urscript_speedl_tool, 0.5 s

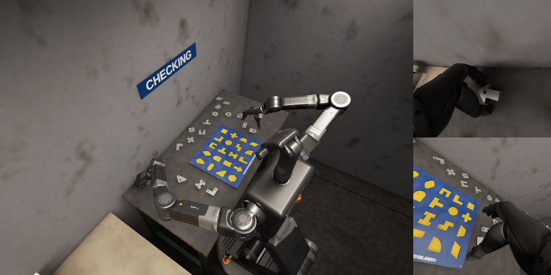R 248 977 951, 0 100 0, -76 0 66, 96, tips 15 -12 123, 21 106 124, 4 106 125, -13 107 122, -28 104 102. L -401 1186 659, 0 100 0, 99 0 15, 60, tips 15 -9 124, 24 -84 125, 6 -84 125, -10 -40 66, -22 -39 60. Base. Camera 2050, -2 76 65, 100 3 0

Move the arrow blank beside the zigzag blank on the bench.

speedl(in_tool([0.000, 0.001, 0.000, 0.00, 0.00, 0.00]), a=5) # right
rq_move(0) # right
set_thumb([0.000, 0.000, 0.000]) # right
set_index([0.000, 0.000, 0.000]) # right
set_middle([0.000, 0.000, 0.000]) # right
set_ring([0.000, 0.000, 0.000]) # right
set_little([0.000, 0.000, 0.000]) # right
speedl(in_tool([0.001, 0.002, -0.008, -0.01, -0.02, 0.02]), a=5) # left
rq_move(172) # left
set_thumb([0.000, -0.029, 0.000]) # left
set_index([0.000, 0.032, 0.000]) # left
set_middle([0.001, 0.032, 0.000]) # left
set_ring([0.000, 0.000, 0.000]) # left
set_little([0.000, 0.000, 0.000]) # left
set_base([0.000, 0.000, 0.000])
